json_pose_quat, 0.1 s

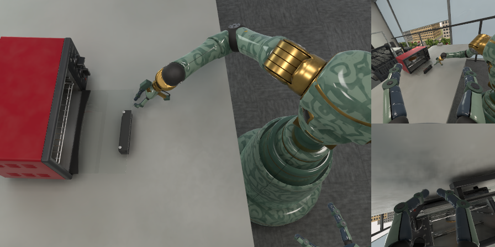R 313 -493 23, 58 -43 -69, 72 67 19, 10, tips 0 -11 96, 0 10 97. L 382 66 386, -21 -97 -7, -93 22 -29, 83, tips 0 50 96, 0 -49 97. Camera 583 -72 1014, -29 -24 -93, -64 77 1
{"right": {"position": [0.313, -0.493, 0.023], "rotation": [0.387, 0.400, 0.828, -0.071], "gripper": 0.010, "thumb": [0.000, -0.011, 0.096], "index": [0.000, 0.010, 0.097]}, "left": {"position": [0.382, 0.066, 0.386], "rotation": [0.463, 0.372, -0.630, 0.500], "gripper": 0.083, "thumb": [0.000, 0.050, 0.096], "index": [0.000, -0.049, 0.097]}}

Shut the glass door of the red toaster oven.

{"right": {"position": [0.322, -0.504, 0.027], "thumb": [0.000, -0.012, 0.096], "index": [0.000, 0.010, 0.096]}, "left": {"rotation": [0.463, 0.372, -0.630, 0.501]}}
